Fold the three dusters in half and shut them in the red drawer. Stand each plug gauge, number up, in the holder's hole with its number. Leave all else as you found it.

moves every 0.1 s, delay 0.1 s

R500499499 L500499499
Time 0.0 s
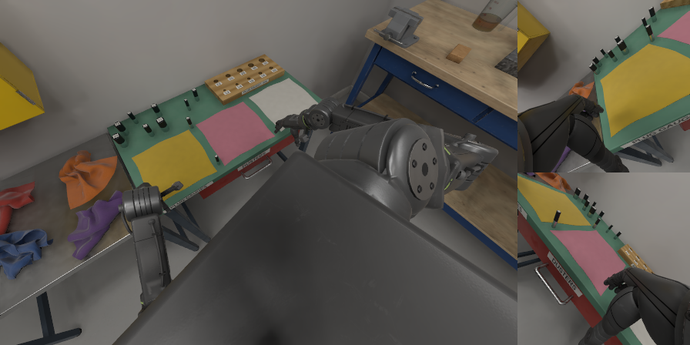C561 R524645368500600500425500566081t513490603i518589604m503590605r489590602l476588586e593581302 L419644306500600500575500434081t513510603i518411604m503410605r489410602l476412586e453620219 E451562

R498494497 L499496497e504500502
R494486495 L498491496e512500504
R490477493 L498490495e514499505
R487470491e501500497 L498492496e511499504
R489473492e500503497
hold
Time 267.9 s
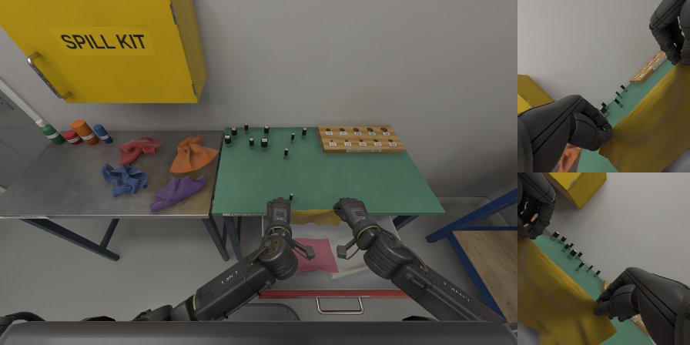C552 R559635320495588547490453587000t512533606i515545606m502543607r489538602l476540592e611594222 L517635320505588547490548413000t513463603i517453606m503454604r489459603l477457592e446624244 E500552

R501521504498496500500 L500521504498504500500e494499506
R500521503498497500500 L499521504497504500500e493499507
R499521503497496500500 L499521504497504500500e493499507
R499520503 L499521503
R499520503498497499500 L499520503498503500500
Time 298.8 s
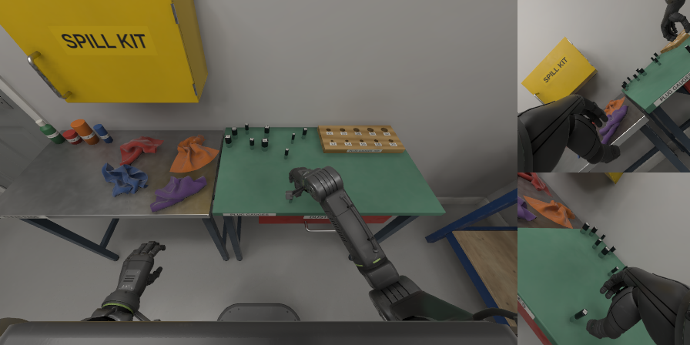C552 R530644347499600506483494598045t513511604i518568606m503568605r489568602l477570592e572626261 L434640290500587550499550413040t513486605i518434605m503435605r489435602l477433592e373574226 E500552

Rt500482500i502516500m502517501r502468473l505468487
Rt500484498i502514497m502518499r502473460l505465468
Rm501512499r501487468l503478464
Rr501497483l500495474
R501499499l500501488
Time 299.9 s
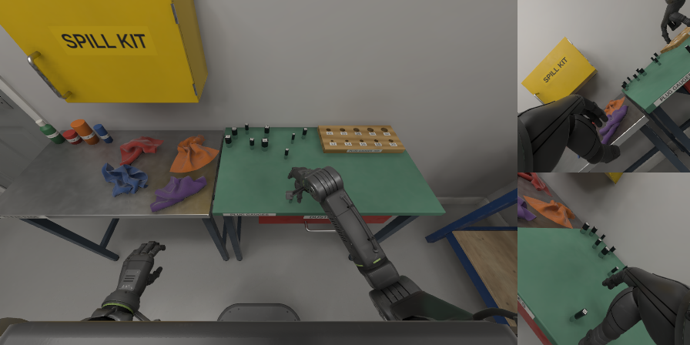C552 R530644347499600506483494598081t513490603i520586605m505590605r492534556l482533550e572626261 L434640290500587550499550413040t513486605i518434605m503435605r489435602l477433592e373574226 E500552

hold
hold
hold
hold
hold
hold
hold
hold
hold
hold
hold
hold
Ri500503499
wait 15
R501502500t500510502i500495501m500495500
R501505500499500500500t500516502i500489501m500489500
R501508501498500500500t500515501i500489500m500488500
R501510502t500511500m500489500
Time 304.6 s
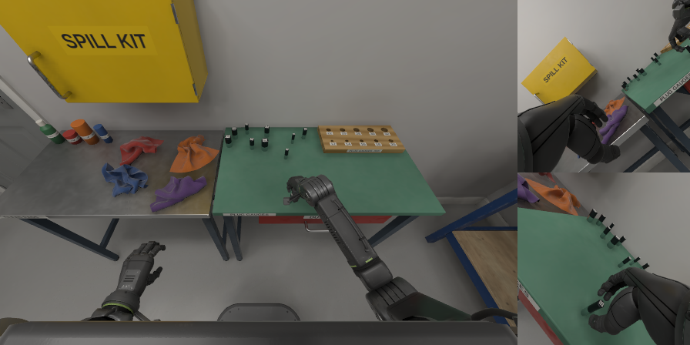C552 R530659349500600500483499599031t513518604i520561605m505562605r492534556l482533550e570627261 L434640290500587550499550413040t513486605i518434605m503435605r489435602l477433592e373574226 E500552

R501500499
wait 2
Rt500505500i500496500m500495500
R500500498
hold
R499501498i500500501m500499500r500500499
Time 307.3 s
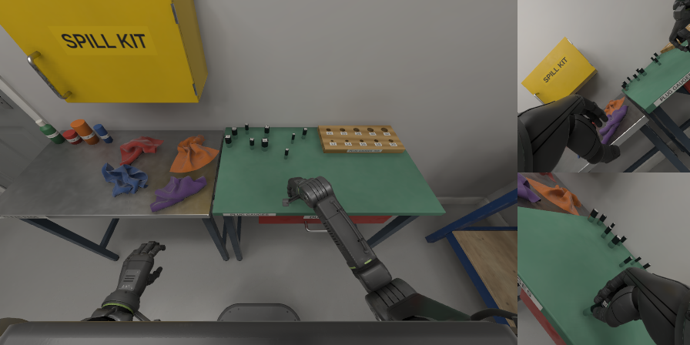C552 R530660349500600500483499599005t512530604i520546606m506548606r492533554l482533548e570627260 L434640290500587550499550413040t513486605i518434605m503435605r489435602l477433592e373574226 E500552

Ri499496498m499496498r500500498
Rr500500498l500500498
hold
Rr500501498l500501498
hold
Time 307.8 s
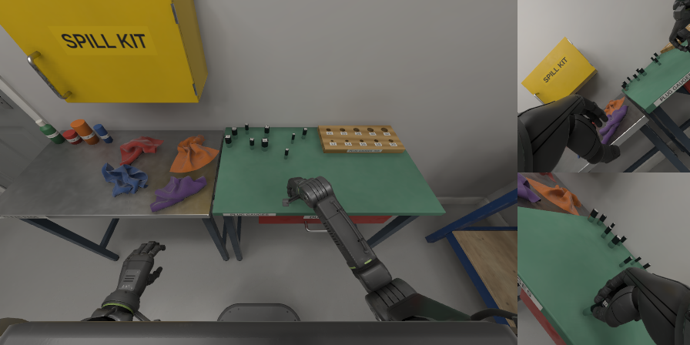C552 R530660349500600500483499599005t513530604i520546606m505548605r492534550l482533546e570627260 L434640290500587550499550413040t513486605i518434605m503435605r489435602l477433592e373574226 E500552

R501498499t501507498
R501491499t501508498r500501499l500501499
R501483499
R501476499501500500500
R502472499i499495498r499501499l500500499
R504470499
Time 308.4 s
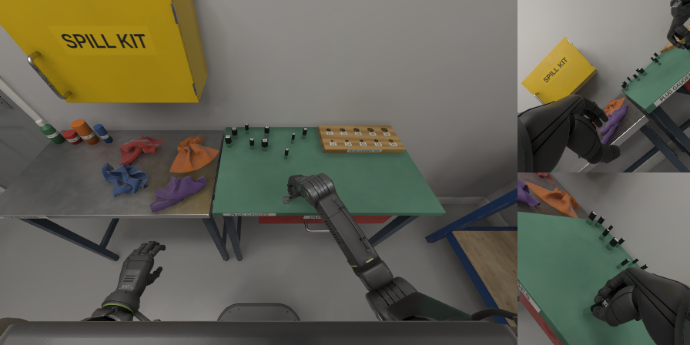C552 R530655349500600501483499599005t513530604i520546606m505548605r492535549l482535544e570627261 L434640290500587550499550413040t513486605i518434605m503435605r489435602l477433592e373574226 E500552

R507470498501501500500t500508497m500496498
R513473497502504500500r500501499
R520477496502507500500
R528481495503510500500
R533484495503511500500
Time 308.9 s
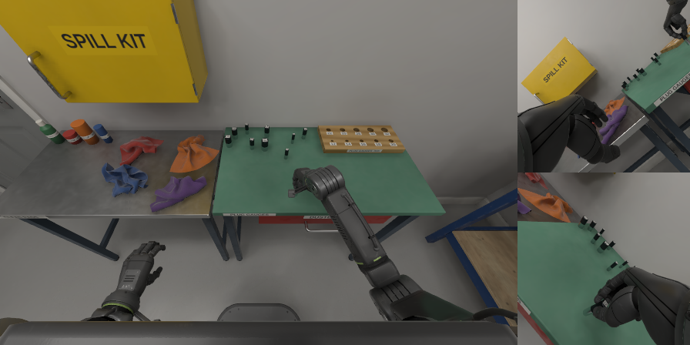C552 R534645348500600503487497599004t513530604i520546605m505548605r491536548l482535543e572626262 L434640290501587550499550413040t513486605i518434605m503435605r489435602l477433592e373574226 E500552

R538485494503512500500
R540486494503512499500
R541485493504513499500
R542485493504513499500
R542485493504514500500e524492488 L500499499
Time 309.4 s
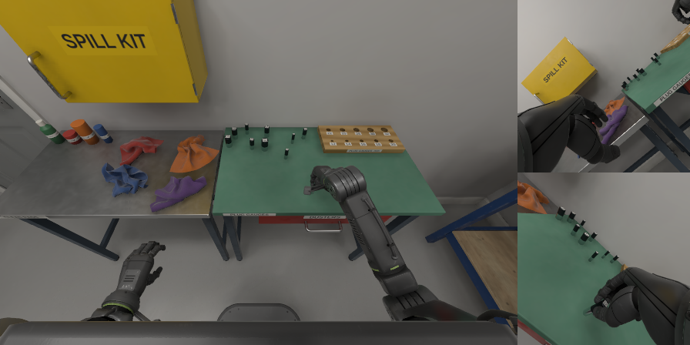C552 R548640346501600507503493600004t513530604i520546605m505548605r491536548l482535543e577625257 L434640290500587550499550413040t513486605i518434605m503435605r489435602l477433592e372574226 E500552

R543486492504514500500e531488489
R543486492504514500500e535485489
R544486491504513500500e534484488
R543487489502513500500e537480488
R543488488501513500500e541475489
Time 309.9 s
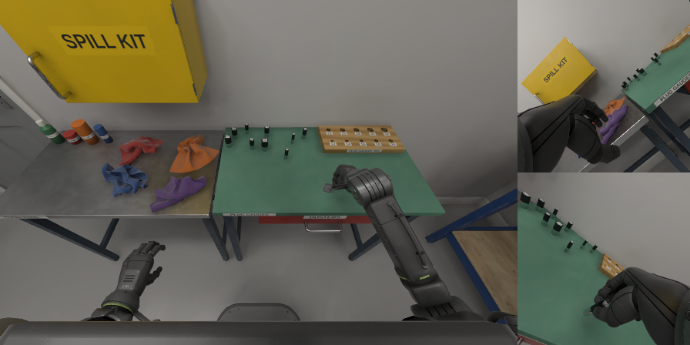C552 R562635344502599512519488597004t513530604i520546605m505548605r491536548l482535543e587622252 L433640290500587550499550413040t513486605i518434605m503435605r489435602l477433592e372574226 E500552

R542490486500512500500e544470489
R542491486499512500500e542468488
R541491485498511500500e537469487
R540492484498511501500e535467486
R539493483498511501500e534465485
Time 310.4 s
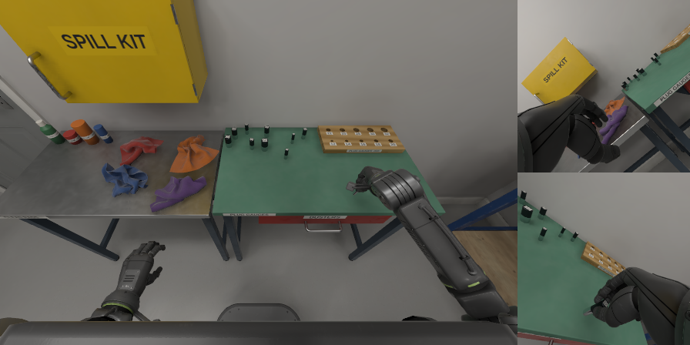C552 R579624334504599511535488593004t513530604i520546605m505548605r491536548l482535543e603604243 L434633284500587550500550413040t513486605i518434605m503435605r489435602l477433592e373567220 E500552

R537494482498510501500e533462485
R536494483497510501500e532460486
R535494483497509501500e529459487
R534494484498509501500e527456488
R533495485498509500500e525455489
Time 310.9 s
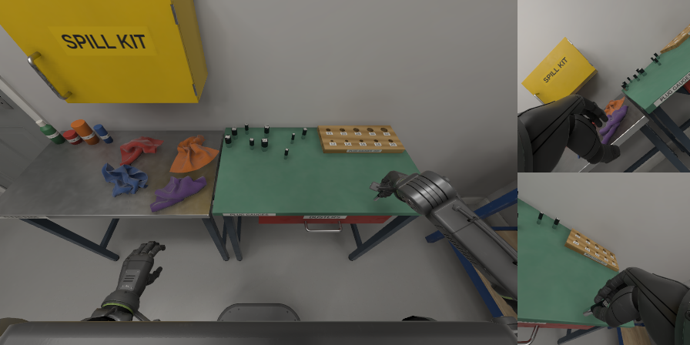C552 R593622328503600508547491588004t513530604i520546605m505548605r491536548l482535543e615590237 L434633284500587550500550413040t513486605i518434605m503435605r489435602l477433592e373567220 E500552

R531495486498509500500e522455490
R529495487498508500500e519457492
R527495487498508501500e515461492
R524496488498507501500e510472491
R517497491
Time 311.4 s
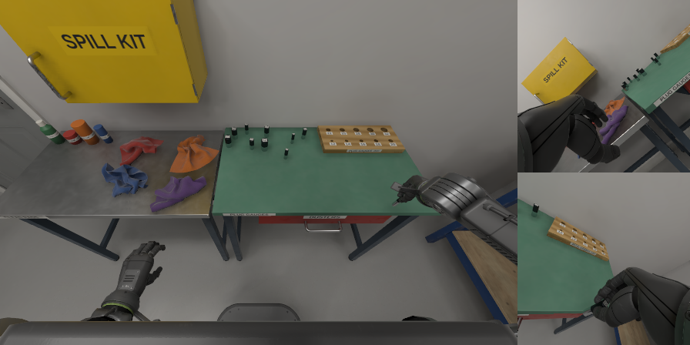C552 R605621323503600505556494583004t513530604i520546605m505548605r491536548l482535543e624574233 L434633284500587550500550413040t513486605i518434605m503435605r489435602l477433592e373567220 E500552

R510498495
hold
hold
hold
hold
hold
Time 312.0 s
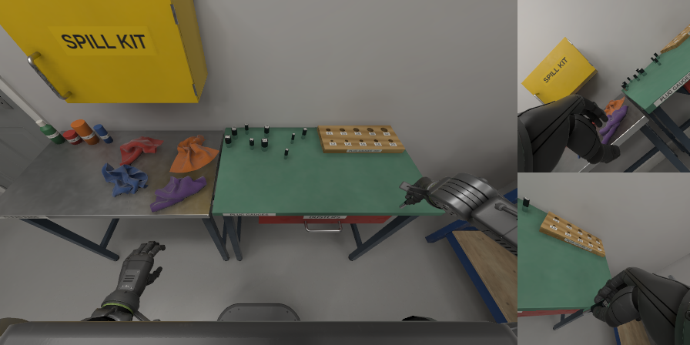C552 R608620321503600504559495581004t513530604i520546605m505548605r491536548l482535543e625570231 L434633284500587550500550413040t513486605i518434605m503435605r489435602l477433592e373567220 E500552

hold
R499499499
R498499499
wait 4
R500501500 L500502499
R500508500e500509500 L500509499e500509500
R500517500e500518500 L500518499e500518500
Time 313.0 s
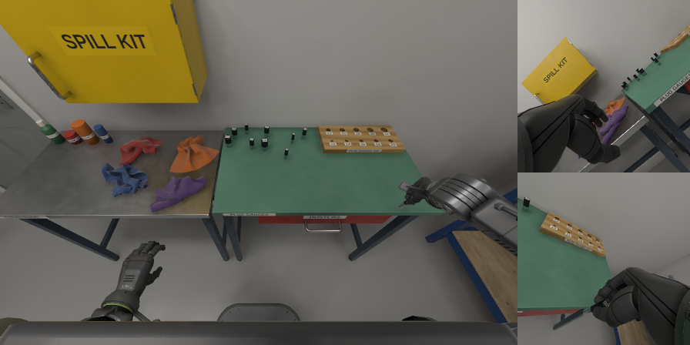C552 R608620321503600504559495581004t513530604i520546605m505548605r491536548l482535543e625570231 L434633284500587550500550413040t513486605i518434605m503435605r489435602l477433592e373567220 E500552

R500527499e500527500 L500527499e501527499
R500531499e500530500 L500531500e501531499
R500529499e500530500 L500530500e500530500
R499522499e500525500 L500523499e499524503
R499513499 Le498514503
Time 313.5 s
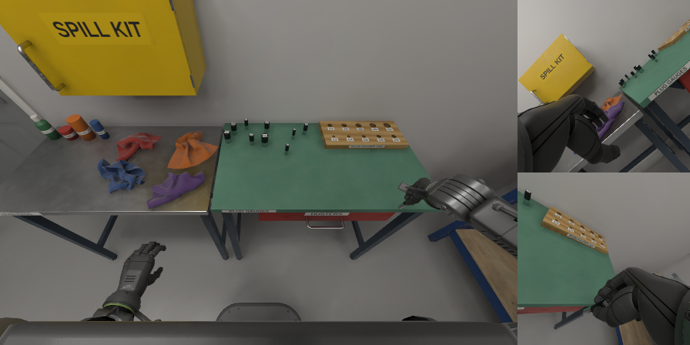C552 R613622325503600504559495581004t513530604i520546605m505548605r491536548l482535543e630572235 L439635288500587550500550413040t513486605i518434605m503435605r489435602l477433592e379570223 E500552

hold
hold
hold
hold
L499500500 B502499502
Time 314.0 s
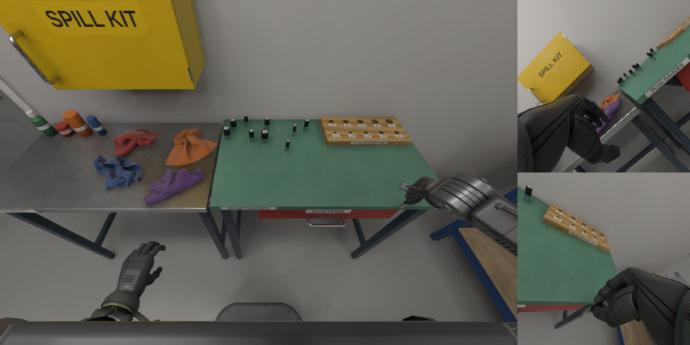C552 R608623322503600504558495581004t513530604i520546605m505548605r491536548l482535543e626573233 L435636284500587550500550413040t513486605i518434605m503435605r489435602l477433592e374570220 E500552

B508494510
B518487523
B529478536
B539472548
B547467557
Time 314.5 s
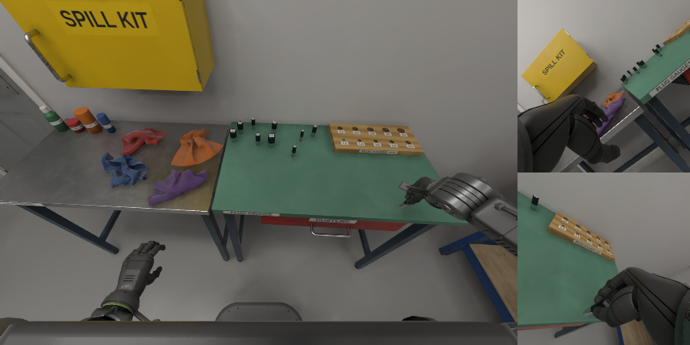C551 R609622329503600505557494582004t513530604i520546605m505548605r491536548l482535543e628573236 L436636288499587550502550413040t513486605i518434605m503435605r489435602l477433592e376569224 E500552

B552464564
B555462568
B555462568
R499499500 B553464565
B547467558
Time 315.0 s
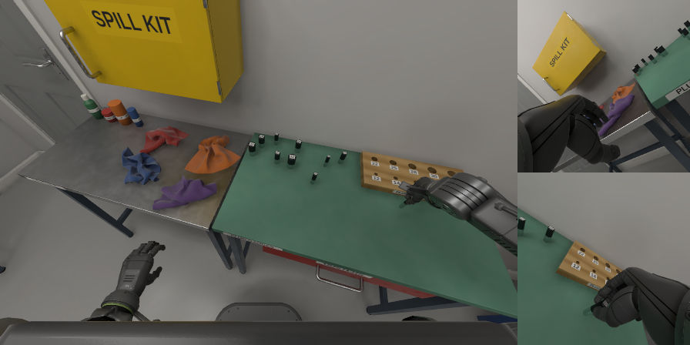C553 R610631327503600504556495583004t513530604i520546605m505548605r491536548l482535543e628581232 L437644284498587550502550413040t513486605i518434605m503435605r489435602l477433592e376577219 E500552

B540472549
Rt500508498i499496499m500495498r500500499l500501499 B530478538
B520485525
hold
hold
